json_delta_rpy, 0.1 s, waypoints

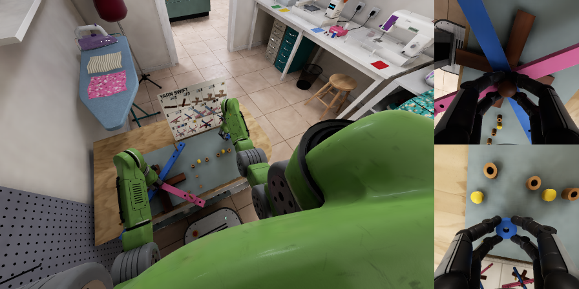R 540 -303 52, 0 0 -100, -26 96 0, 15, tips 19 -16 146, 18 15 146, -18 14 146, -18 -15 146. L 407 160 104, 0 -1 -100, 95 32 0, 7, tips 18 12 146, 18 -11 146, -18 -9 145, -18 10 146. Base. Camera 95 -29 814, 47 -21 -86, -42 -91 0

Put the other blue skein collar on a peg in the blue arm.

{"right": {"position": {"x": -1.0, "y": 20.3, "z": 51.7}, "rotation": {"roll": 0.2, "pitch": 0.1, "yaw": -0.6}, "grip": 0.00, "thumb": {"thumb_x": -0.3, "thumb_y": 10.6, "thumb_z": -4.2}, "index": {"index_x": 0.0, "index_y": -14.8, "index_z": -6.2}, "middle": {"middle_x": 0.0, "middle_y": -15.2, "middle_z": -6.5}, "ring": {"ring_x": 0.0, "ring_y": 14.6, "ring_z": -5.9}}, "left": {"position": {"x": 0.3, "y": 0.4, "z": 0.2}, "rotation": {"roll": -0.1, "pitch": 0.0, "yaw": -0.1}, "grip": 0.00, "thumb": {"thumb_x": -1.1, "thumb_y": -5.1, "thumb_z": -1.9}, "index": {"index_x": 3.0, "index_y": 8.0, "index_z": -3.0}, "middle": {"middle_x": 2.0, "middle_y": 5.4, "middle_z": -2.1}, "ring": {"ring_x": 3.0, "ring_y": -7.2, "ring_z": -3.0}}, "base": {"forward": 0.1, "left": 0.2, "turn_left": 0.0}}
